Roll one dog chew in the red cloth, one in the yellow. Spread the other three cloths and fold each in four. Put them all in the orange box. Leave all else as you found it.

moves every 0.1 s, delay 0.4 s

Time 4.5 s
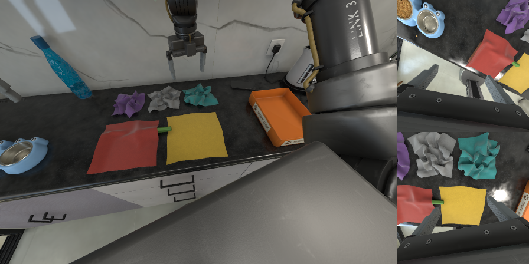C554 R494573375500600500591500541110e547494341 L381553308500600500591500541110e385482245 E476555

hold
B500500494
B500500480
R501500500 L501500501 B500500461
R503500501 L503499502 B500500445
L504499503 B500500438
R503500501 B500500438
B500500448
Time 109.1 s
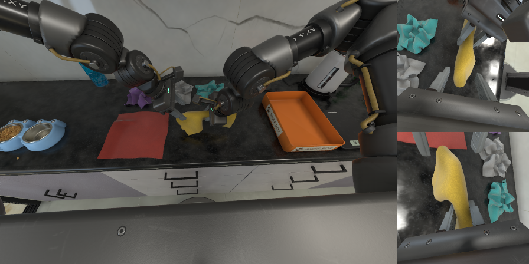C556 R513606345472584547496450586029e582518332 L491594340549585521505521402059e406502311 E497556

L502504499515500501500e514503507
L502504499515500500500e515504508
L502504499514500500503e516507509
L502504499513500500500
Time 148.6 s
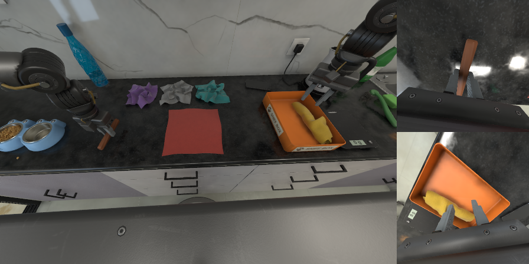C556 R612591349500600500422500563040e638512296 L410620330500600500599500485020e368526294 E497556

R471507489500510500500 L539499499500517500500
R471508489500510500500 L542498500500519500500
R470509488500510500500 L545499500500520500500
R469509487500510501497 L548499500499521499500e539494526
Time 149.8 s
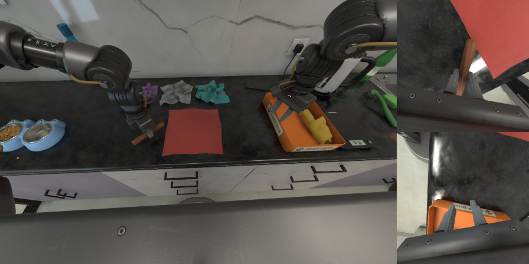C556 R578600336500600501454500589034e627510307 L456618329499600500564500423020e405522320 E497556

R474511488500508501500 L537500500500516499500e536497505
R474511488500508501497 L534500500500515499500e534496503
R477510488500508500500 L528499500500513500500e529497502
R478510488500507500500 L524499500501511500500
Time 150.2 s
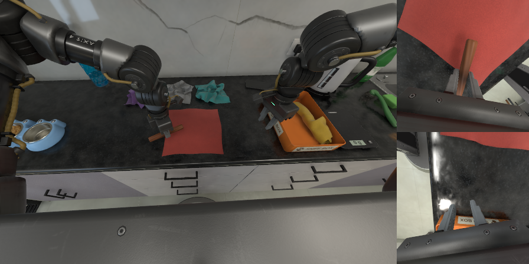C556 R567605331500600500465500594034e618510314 L474618330499600500541500409020e422521325 E497556

R479510489500507500500 L519502500501509500500
R480510490500506500500 L516505500500508500500
R481510490500506500500 L514509500500507500500
R482510490500506501500 L513513500500507500500
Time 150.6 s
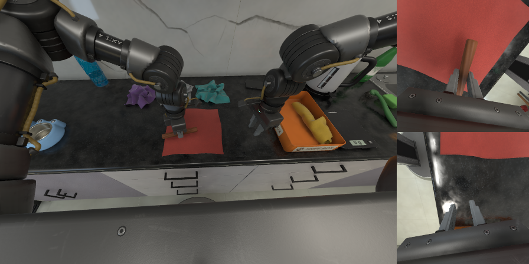C556 R557609326500600500476500597031e609511320 L487618330500600500522500402020e434520326 E497556

R483511490500506501500 L512515500500506500500
R484510491500505500500 L510515500500505500500
R486509492500504500500 L508513500500504499500
R489506494500503500500e484501505 L506511500500504499500
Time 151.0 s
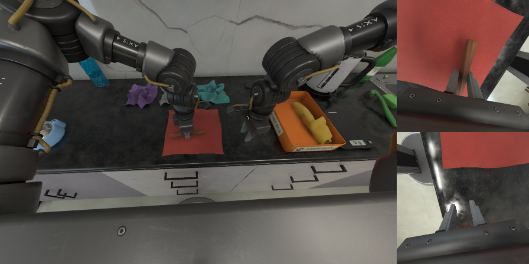C556 R549613322500600500484500599031e601514325 L493621330500600500511500401020e440523327 E497556

R494504496 L504506500
hold
hold
hold
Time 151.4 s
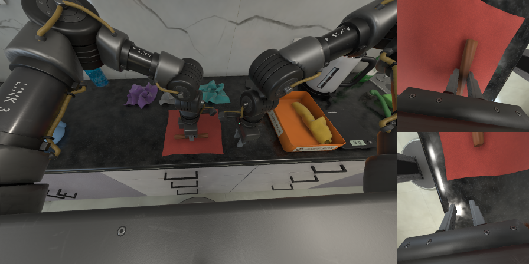C556 R543617318500600501491499600031e594516328 L497627330500600500505500400020e444527328 E497556

hold
L500500501500500500509
L500500501500500501516
L500500501
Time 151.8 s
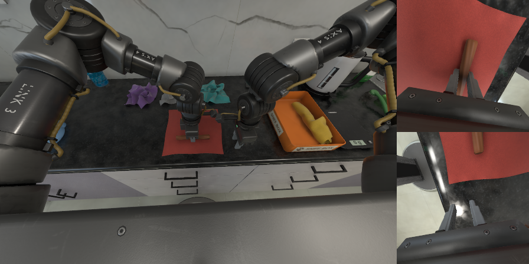C556 R542617318500600501492499600031e593516328 L498628330500600500503500400020e444528328 E497556

L500499501
hold
hold
hold
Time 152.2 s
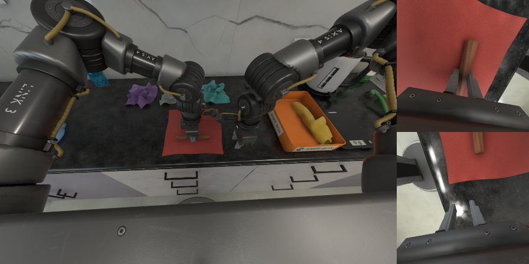C556 R542617318500600500492500600031e593516328 L498628330499600500503500400029e445528328 E497556

L500500500
hold
L500500500500499500500
hold
hold
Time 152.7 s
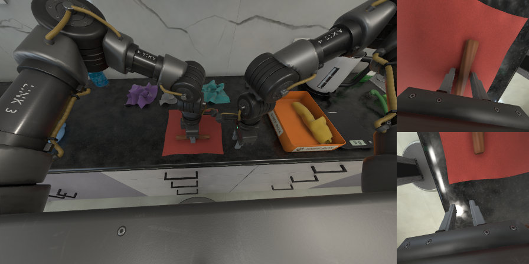C556 R542617318500600500492500600031e593516328 L498627330499600500503500400036e445528328 E497556

R497500499 L499494500
R495500499499501500500 L499488499
R493500498 L499482499500500499500
R492501498 L499482499
R491501497500501500500 L498484499
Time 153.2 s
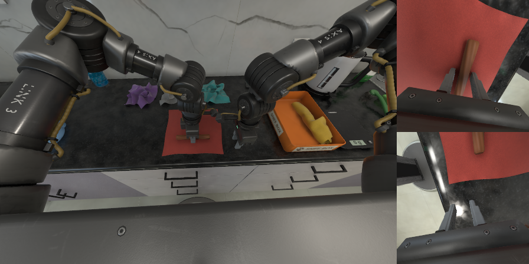C556 R542617318500600500492500600031e593516328 L498627330499600500504500400036e445527328 E497556

R490502498 L497488498500501500497
R487502498500501500500 L493493495
R483503499500501500497 L489497492500500500500e490495499
R479503499 L481500486e484495499
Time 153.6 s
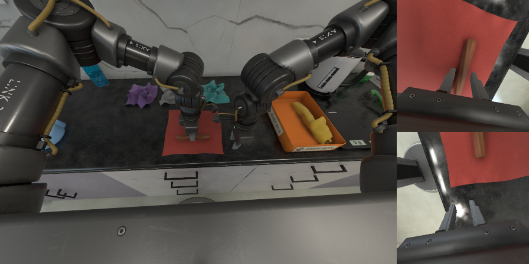C556 R539618317500600500493500600031e590516329 L498620330500600500504500400036e443523327 E497556

R476504498 L475501482500499500496e479497499
R474504498 L471501479e476497498
R475505498500501500500 L472501479499499500500
R479505499 L476501482
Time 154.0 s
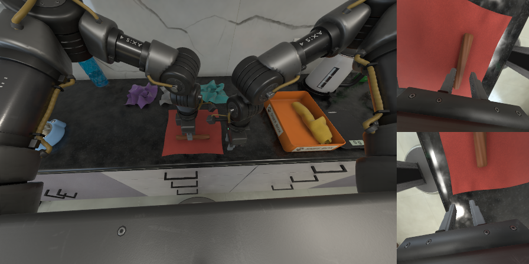C556 R533619317500600500494500600028e582517331 L493619327500600500503500400033e439521326 E497556

R484505499 L482501485
R489504499 L489503489
R492505499500501500500 L494505491
R495505499 L496508494
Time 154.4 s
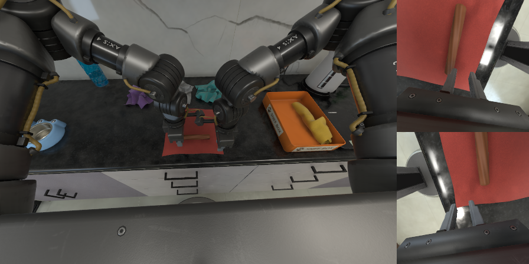C556 R524621316500600499495501600028e573519333 L483619319500600500504500400029e430520326 E497556

R496505499 L497510495
R497504499500501501500 L498510496
R497503500 L499508497
L499505498
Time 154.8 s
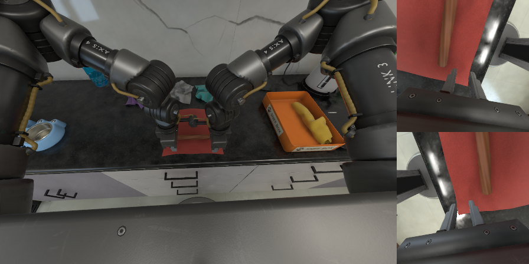C556 R520623316500600499496501600028e568521334 L479621316500600500504500400029e427521326 E497556

L500502499
R500500499
hold
hold
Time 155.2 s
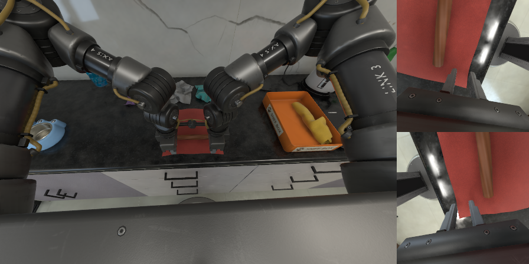C556 R519624315500600499497501600028e568522334 L479624314500600500504500400029e427524326 E497556

R500502500 L500502501
R500505500 L500505501500499500500
R500508501501500499500 L500507502
R500508501 L500507502
R500507501 L500506502501500500500
R500506500 L500505501
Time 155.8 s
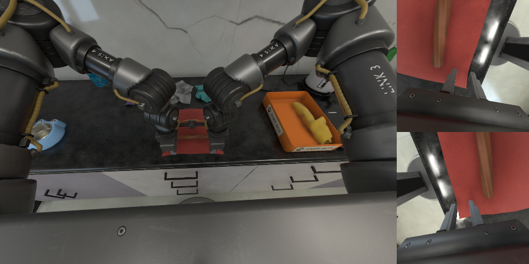C556 R519625315500600499497501600028e567523334 L479625314500600500504500400029e427525327 E497556

L500503501
hold
hold
hold
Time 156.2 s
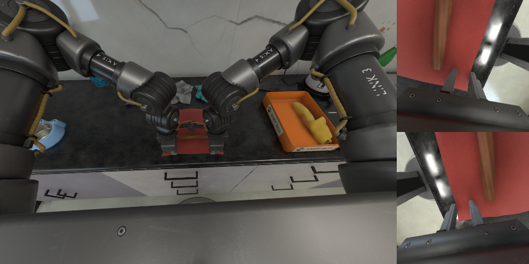C556 R519628316500600500497500600028e566525335 L479627315500600500505500400029e428527327 E497556

R500500500 L500501499
R500501500 L500502500
R500502500 L500503500
R500503500 L500503500500500500497
R500504500
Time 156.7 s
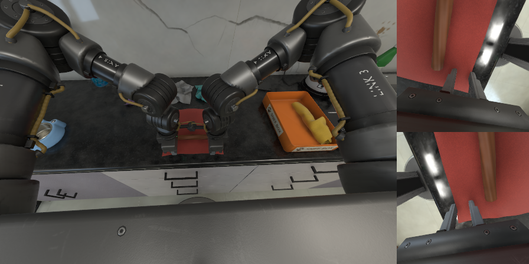C556 R519628316500600500497500600028e566525335 L479628315500600500505500400029e428527327 E497556

R500503500
R500503500500500500494 L500503500500500500497
hold
R500502500
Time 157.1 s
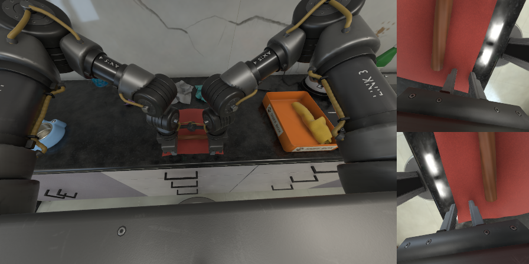C556 R519628316500600500497500600028e566526335 L479628316500600500505500400026e428528328 E497556

L500502501
hold
hold
R500503501
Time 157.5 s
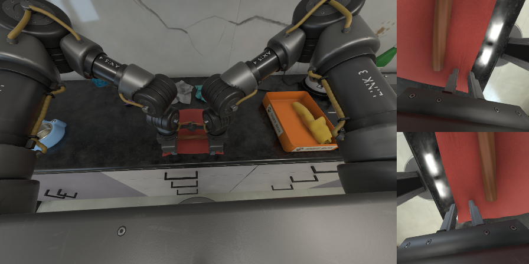C556 R519628316500600500497500600023e566526335 L479628315500600500505500400023e428528328 E497556

L500503501
hold
R500502501
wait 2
R500503501 L500502501
hold
L500503501
R500502501
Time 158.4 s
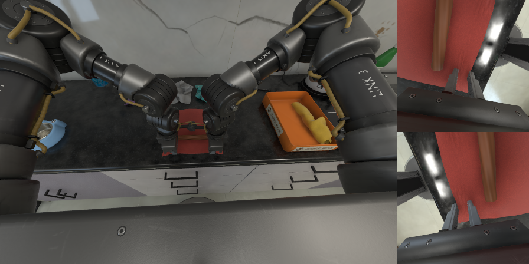C556 R519628316500600500497500600022e566526335 L479628316500600500505500400023e428528328 E497556

hold
hold
R500503501
hold
L500502501
hold
L500503501
R500502501
hold
hold
R500503500
hold
hold
hold
hold
hold
R500502501 L500502501
hold
R500503501 L500503501
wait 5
R500502500
hold
hold
R500503501
L500502501
hold
L500503501
hold
R500502500
hold
R500503501500500500494 L500503501500500500493
hold
hold
L500502501500500500504
L500503501
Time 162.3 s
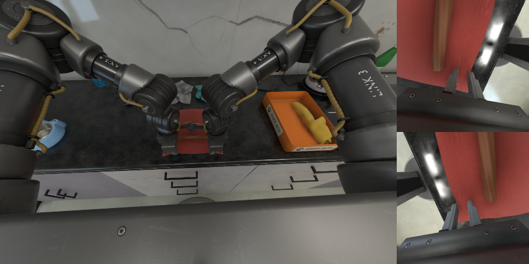C556 R519628316500600500497500600019e566526335 L479628315500600500505500400023e428528328 E497556

R501502501
L500503500500500500490
L500503501500500500491
R500503501500500500494 L500503501500500500494
hold
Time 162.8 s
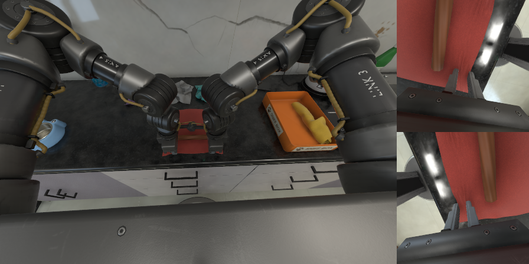C556 R519628316500600500497500600017e566526335 L479628316500600500505500400017e428528328 E497556

hold
hold
R501503501500500500494 L499503500500500500495
R501503501500500500494 L499503500500500500495
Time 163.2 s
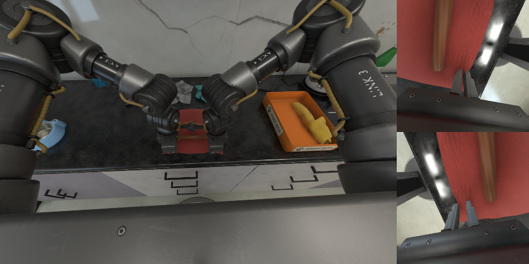C556 R519628316500600500497500600011e566526335 L479628316500600500505500400011e428528328 E497556

L500503500500500500495
L500503501500500500495
hold
R501502500
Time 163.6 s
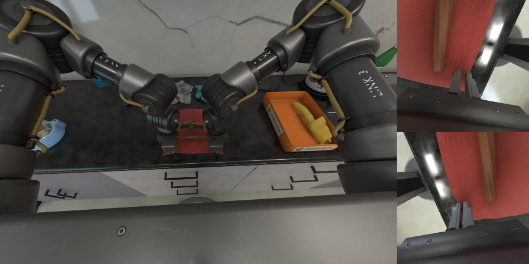C556 R519628316500600500497500600001e566526335 L479628316500600500505500400007e428528328 E497556

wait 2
R500503501 L500502500
hold
L500503501
hold
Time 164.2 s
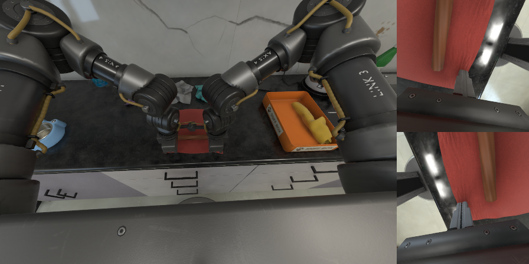C556 R519628316500600500497500600001e566526335 L479628316500600500505500400000e428528328 E497556

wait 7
R501502500
hold
R500503501
L500502500
hold
L500503501
hold
hold
R500502501
hold
hold
R500503500
hold
hold
hold
hold
R500502501
hold
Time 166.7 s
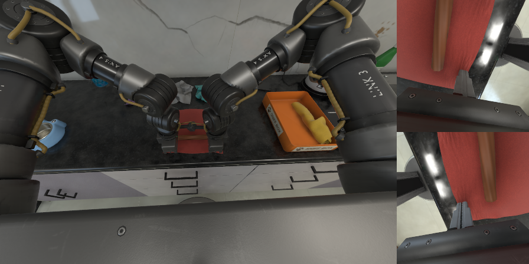C556 R519628316500600500497500600001e566526335 L479628316500600500505500400000e428528328 E497556

hold
R501503500 L500502501
hold
L500503501
hold
hold
hold
hold
hold
R500502501
hold
R500503501
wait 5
R500502501 L500502501
R500501501 L500501501
R500499501 L500500501
R500498501 L500498501499500501500
R500495502499500500500 L501495502
R500493504497500500500 L501493503498500500500
R499491506496500499500 L501491505496500499500
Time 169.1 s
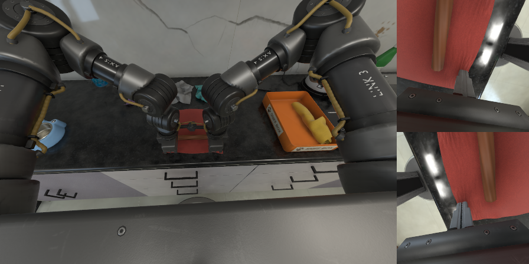C556 R519628316500600500497500600001e566526335 L479628315500600500505500400000e428528328 E497556

R499494505 L500494504
L500497503
hold
hold
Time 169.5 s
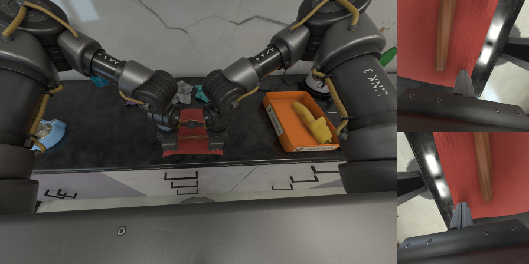C556 R518626317500600497497503600001e568524335 L479626317500600497505497400000e427526327 E497556

R501500499501500500513 L500500499501500500514
R501501498501500500530 L499501498502500500531
R501502497502500501500 L499502497502500500500
R501502497502500501534 L499502497502500500524
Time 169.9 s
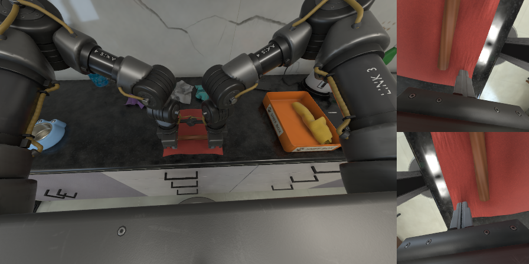C556 R518625318501600496497504600001e568524334 L479625317500600496505496400000e426526327 E497556

R501502497502500501500 L500502498502500500500
R501502498502500500500 L500503498502500501500
R500504499 L500504499
R500505500 L499505500
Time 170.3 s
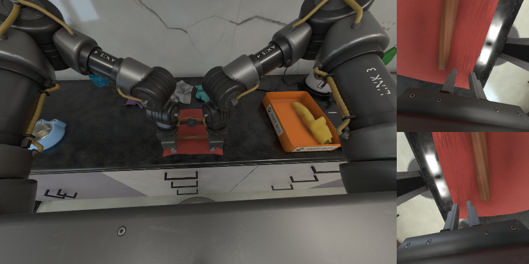C556 R519626317500600498497502600033e568524334 L479625316500600498505498400039e427526327 E497556

R500505500 L500505500
R500504500 L500505500
R500503499
hold
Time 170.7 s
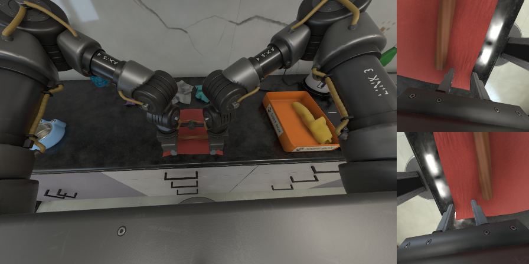C556 R519627317500600500497500600039e567525335 L479627316499600500505500400039e428527327 E497556

hold
hold
hold
R500501500 L500501500
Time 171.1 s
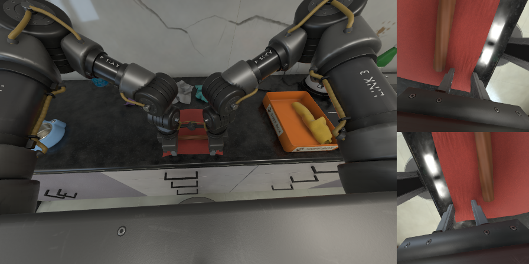C556 R519628316500600500497500600039e567526335 L479628316499600500505500400038e428528328 E497556

R500503500 L500503500
R500504500 L500504500
R500504500 L500505499
L500504500
R501504500500500500496 L500504500500500500496
hold
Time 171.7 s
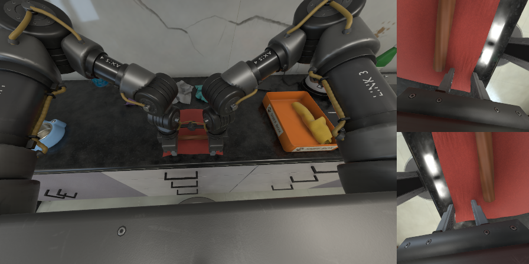C556 R519628317500600500497500600039e567527335 L479628316500600500505500400038e428528328 E497556

L500503500500500500496
R500503501
hold
L500504500
R500504501500500500495 L500504500500500500495
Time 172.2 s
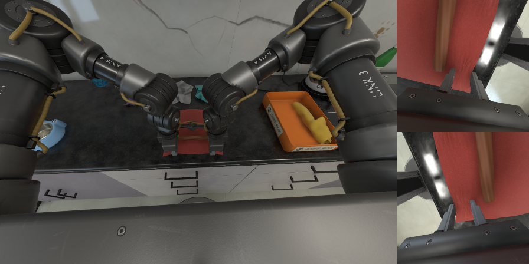C556 R519628317500600500497500600035e567527336 L479628316500600500505500400035e428528328 E497556

L500503500
R500503501
hold
R501503501500500500495 L500504501500500500495
hold
R501504501500500500495 L499504501500500500495
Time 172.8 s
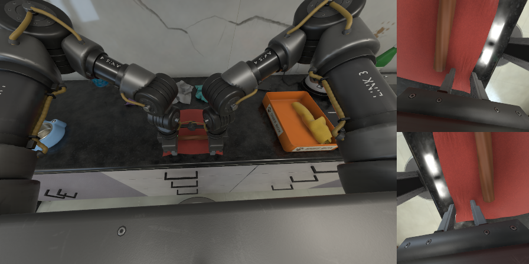C556 R519628317500600500496500600030e567527336 L479628316500600500505500400030e428528328 E497556

hold
R500504501500500500495 L499503501500500500495
hold
R501503501500501500495 L499504501500500500495
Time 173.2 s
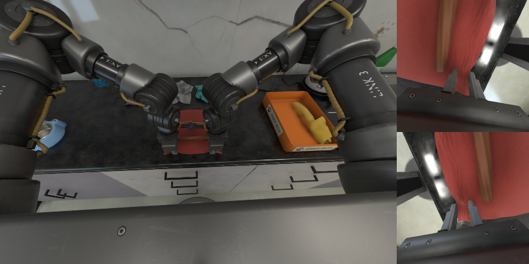C556 R519628317500600500496500600021e567527336 L479628316500600500505500400021e428528328 E497556

hold
R501504501500500500494 L499504500500500500494
R501504501500500499494 L499504500500500500494
L499504501500500501495
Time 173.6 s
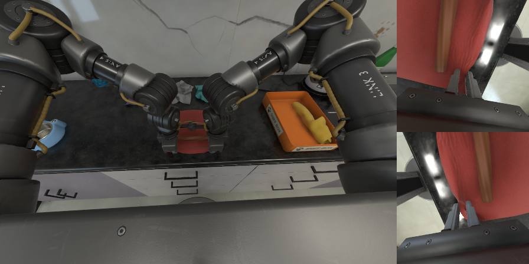C556 R519628317500600500496500600012e567527336 L479628316500600500505500400012e427529328 E497556

hold
R501503501500500500500 L499503501
hold
L499504501500500500500
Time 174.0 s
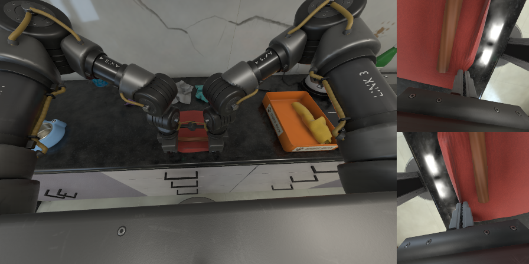C556 R519628317500600500497500600003e567527336 L479628316500600500505500400002e427529328 E497556

R501504501
hold
hold
hold
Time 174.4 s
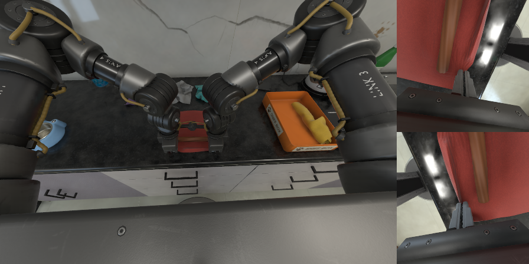C556 R519628316500600500497500600003e567527335 L479628316500600500505500400002e428529328 E497556

hold
hold
hold
R501503501
hold
R501504501
hold
L499503501
hold
L499504501
hold
R501503501
hold
R501504501
hold
hold
hold
hold
hold
hold
hold
hold
R501503501
hold
R501504501
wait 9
R501503501
hold
R501504501
hold
hold
hold
hold
hold
hold
R500503501 L499503501
R500502501
R500501502 L499502501
R500500502 L499500502
R500497502 L500498502499501501500
R499495503499499500500 L500495503498501501500
R499492504497499500500 L501492503497500500500
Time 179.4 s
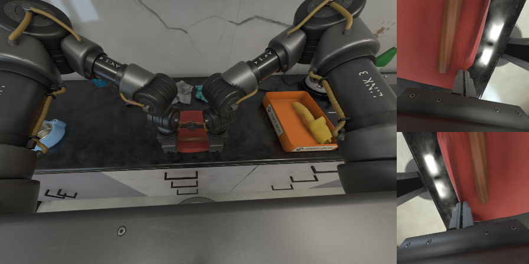C556 R519628317500600500497500600003e567527335 L479628316500600500505500400002e428528328 E497556

R499490505495500500500 L501490504496499500500
R499489506494500499500 L501490506495500500500
R499490506494500499500 L500490507494500500500
R499491507494500499500 L500491507493500499500
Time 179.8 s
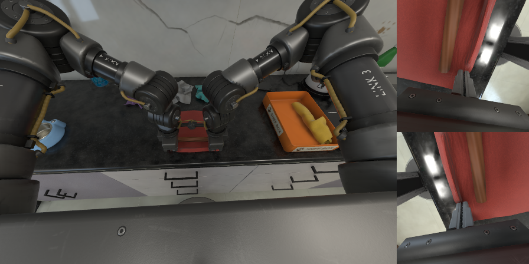C556 R518627317500600498496502600003e568525335 L479626317500600498504498400002e427527327 E497556

R499492507494500500500 L500491506493500499500
R499492508493500500500 L500492507492500500500
R500493508491500500500 L499493508492500500500
R500494509491500499500 L499495509491500500500
